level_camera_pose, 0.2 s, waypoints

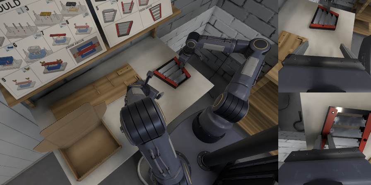R 327 895 709, 0 100 0, -65 0 -76, 20. L 106 777 459, 44 71 55, 78 0 -62, 110. Base. Camera 1755, 4 88 48, 100 -4 0
R582724427500600500435500424020 L526694365544571555578500438110 B500500500

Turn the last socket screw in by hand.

R582724427500600499435500424016
